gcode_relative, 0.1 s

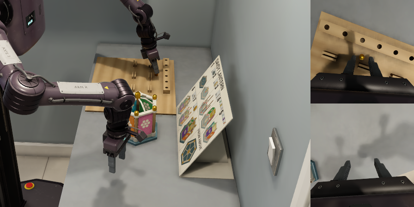R 481 -230 96, -1 0 -100, -19 -98 0, 64. L 480 492 45, 23 11 -97, 42 -91 0, 34. Base. Camera 768 -1345 1123, -12 82 -57, 98 18 4

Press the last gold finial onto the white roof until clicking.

T2 G91 G1 X1.2 Y0.6 Z-4.6
